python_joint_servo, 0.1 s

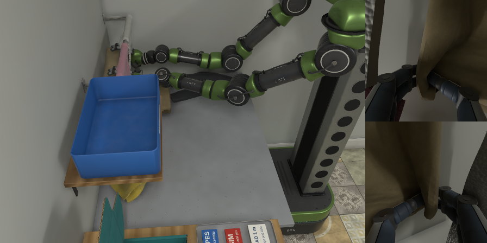R joints 5 33 67 6 -26 -10, 895 -282 233, 91 0 41, -41 7 91, 3, tips 0 -8 141, 12 12 146, -12 13 146. L joints -28 46 45 -56 -30 63, 882 -79 233, 91 0 41, 41 -7 -91, 2, tips 0 8 141, 12 -11 146, -12 -12 146. Torso joints 473. Base. Camera 591 1063 1001, -1 -73 -68, -100 4 -3
right.servo_j([0.096, 0.581, 1.173, 0.113, -0.454, -0.181])
right.gripper.move(0.003)
right.move_thumb(0.000, -0.008, 0.141)
right.move_index(0.012, 0.012, 0.146)
right.move_middle(-0.012, 0.013, 0.146)
left.servo_j([-0.481, 0.797, 0.787, -0.977, -0.516, 1.101])
left.gripper.move(0.002)
left.move_thumb(0.000, 0.008, 0.141)
left.move_index(0.012, -0.011, 0.146)
left.move_middle(-0.012, -0.012, 0.146)
torso.move(0.473)
base.move(0.000, 0.000, 0.000)

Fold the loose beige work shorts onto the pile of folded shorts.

right.servo_j([0.099, 0.543, 1.210, 0.110, -0.481, -0.183])
right.gripper.move(0.000)
right.move_thumb(0.000, 0.006, 0.134)
right.move_index(0.012, -0.004, 0.138)
right.move_middle(-0.012, -0.003, 0.138)
left.servo_j([-0.489, 0.752, 0.843, -0.923, -0.543, 1.055])
left.gripper.move(0.000)
left.move_thumb(0.000, -0.007, 0.134)
left.move_index(0.012, 0.005, 0.138)
left.move_middle(-0.012, 0.004, 0.139)
